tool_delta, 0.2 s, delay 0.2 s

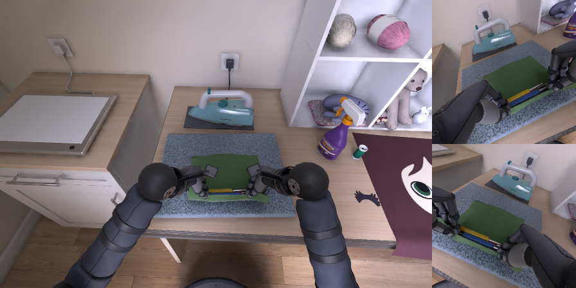R 101 547 273, -33 93 -17, 0 18 98, 0, tips 15 43 125, 21 52 126, 4 50 126, -13 47 122, -28 49 109. L -35 547 272, 33 93 -17, -1 -17 -98, 0, tips 16 -42 125, 22 -51 126, 3 -50 126, -13 -47 122, -27 -49 109. Base. Head 0 50. Camera 1369, 0 77 64, 100 0 0

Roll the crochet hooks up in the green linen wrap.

R499501501t501512496i499492497m501494497r500501500l500501500 L500499501500500500500t501489496i499510497m501504498r500499500l500500500 B500500500 E500499
